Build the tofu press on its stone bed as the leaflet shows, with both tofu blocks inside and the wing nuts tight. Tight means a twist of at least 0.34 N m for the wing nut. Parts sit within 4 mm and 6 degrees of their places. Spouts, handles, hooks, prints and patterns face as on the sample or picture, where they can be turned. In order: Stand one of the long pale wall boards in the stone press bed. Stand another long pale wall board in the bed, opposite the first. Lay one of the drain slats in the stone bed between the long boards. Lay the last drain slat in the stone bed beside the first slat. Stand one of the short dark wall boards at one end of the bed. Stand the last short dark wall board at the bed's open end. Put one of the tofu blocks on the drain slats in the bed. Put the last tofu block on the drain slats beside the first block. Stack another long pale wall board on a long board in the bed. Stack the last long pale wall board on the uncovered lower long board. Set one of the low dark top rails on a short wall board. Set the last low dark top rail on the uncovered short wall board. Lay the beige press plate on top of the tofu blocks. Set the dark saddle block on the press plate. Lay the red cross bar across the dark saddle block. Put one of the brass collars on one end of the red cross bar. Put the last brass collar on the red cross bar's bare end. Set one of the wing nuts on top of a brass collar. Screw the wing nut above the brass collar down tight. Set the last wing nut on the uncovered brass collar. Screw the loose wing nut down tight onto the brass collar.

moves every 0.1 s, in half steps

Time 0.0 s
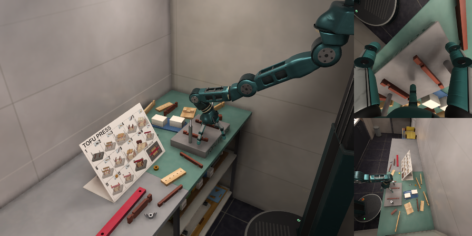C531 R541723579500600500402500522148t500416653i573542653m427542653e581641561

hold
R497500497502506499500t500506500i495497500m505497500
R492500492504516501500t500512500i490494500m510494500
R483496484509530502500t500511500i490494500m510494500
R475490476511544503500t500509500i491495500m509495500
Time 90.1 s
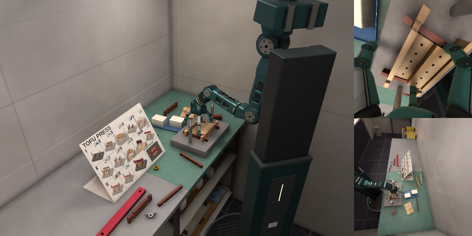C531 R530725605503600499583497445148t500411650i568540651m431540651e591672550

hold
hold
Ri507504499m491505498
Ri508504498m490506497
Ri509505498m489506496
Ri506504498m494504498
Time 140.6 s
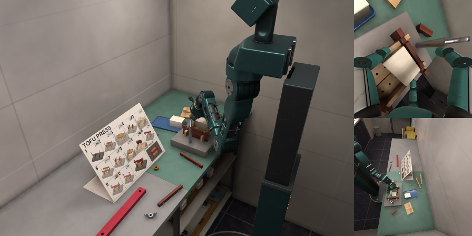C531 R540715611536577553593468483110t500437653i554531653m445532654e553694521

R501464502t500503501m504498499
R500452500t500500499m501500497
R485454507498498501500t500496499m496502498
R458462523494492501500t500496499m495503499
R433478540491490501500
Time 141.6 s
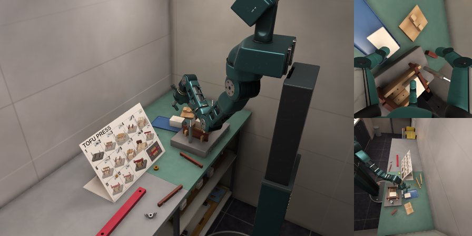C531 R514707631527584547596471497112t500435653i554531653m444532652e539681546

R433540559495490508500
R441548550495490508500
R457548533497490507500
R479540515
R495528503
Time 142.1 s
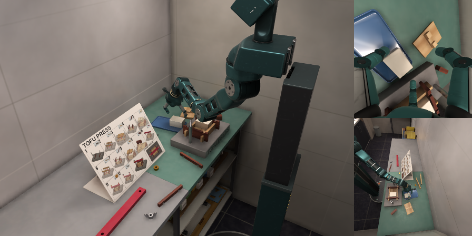C531 R502718640521586546597475505112t500435653i554531653m444532652e534672555

hold
hold
hold
hold
R502516499t500503500i497499500m503498500
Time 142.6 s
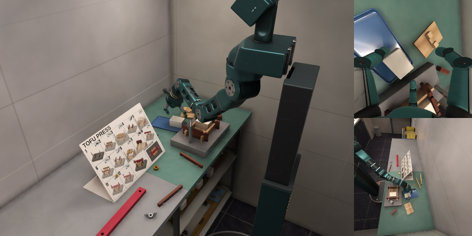C531 R502719640520586546597475505112t500435653i554531653m444532652e534673555

R503532501498500501500t500507500i493496500m508495501
R503542501t500502500i501500500m501500500
R500540500
R499536498
R499524498
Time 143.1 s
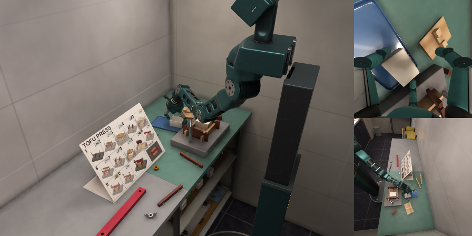C531 R502729640520587545597475505109t500437653i554531653m446531652e535673554

R500512500
hold
hold
hold
Rt500512500m511494500
hold
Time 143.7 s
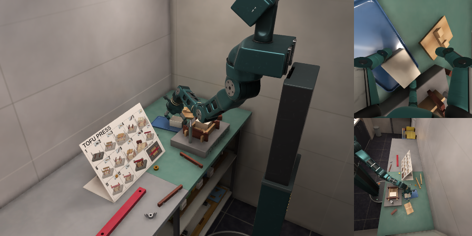C531 R502730640520587546597476505101t500444653i555531653m451528652e535673554

hold
Rt500509499m507496500
Rt500513498m510494500
Rt500515497m514492499
Rt500516497m516491499
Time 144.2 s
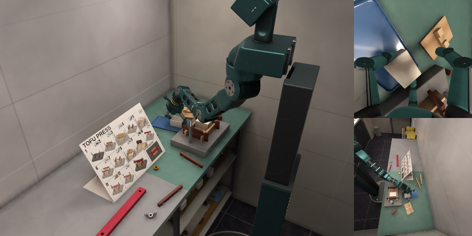C531 R502730640520587546597475505095t500451652i555531653m453527653e535673554

Rt500516497
hold
hold
hold
hold
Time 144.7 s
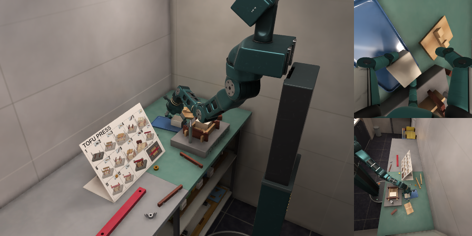C531 R502730640520587546597475505089t500456651i555531653m455526653e535673554

hold
hold
hold
hold
R499482498
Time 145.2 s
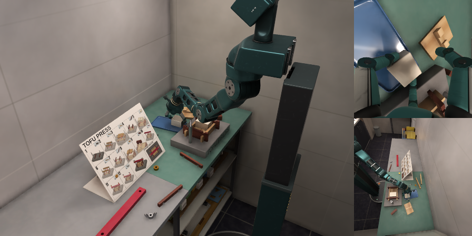C531 R502730640520587546597475505087t500458651i555531653m457525653e535673554

R501464497
R502448496500502500500
R507440489
R519430470499504498500
R533428450496506498500
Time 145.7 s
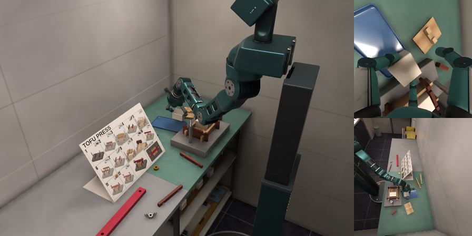C531 R505714636521587545597475503086t500458651i555531653m457525653e536675552

R542430437496506498500
R547434432498506497500
R551444427498506497500
R556454422497508499500
R559470420497508499500
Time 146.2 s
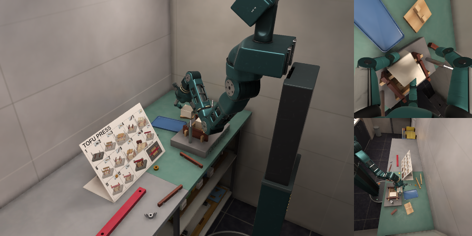C531 R518699617524587543597474498086t500458651i555531653m457525653e541683544

R562484418498506497500
R560498422498506497500
R554510430499506498500
R536520455
R517524478
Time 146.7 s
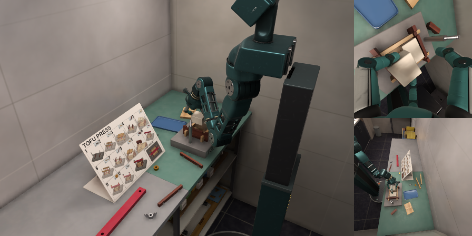C531 R531701600526587542596473495086t500458651i555532653m458525653e548691531

R504516495497502499500
hold
hold
hold
R501502502498500501500
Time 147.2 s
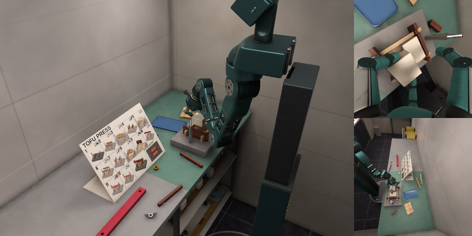C531 R531703600527587540596473494086t500458651i555532653m458525653e549691529

R501508502495502503500
R501516502
R501520502497500502500
R500522500
R500522500
